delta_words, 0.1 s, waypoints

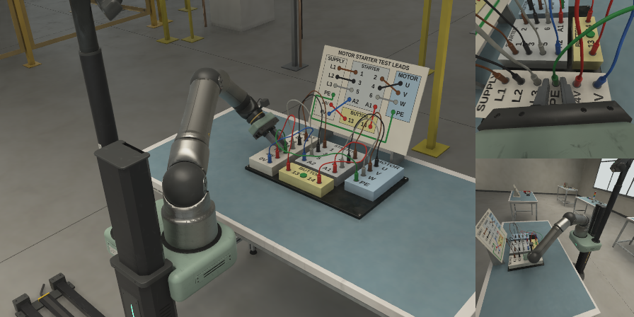R 93 972 1783, 63 62 -47, -60 1 -80, 20. Base. Camera 1888, -3 49 87, 100 7 0

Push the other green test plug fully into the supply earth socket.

R left 47 up 52 away 31 tipaway 0 B500500500
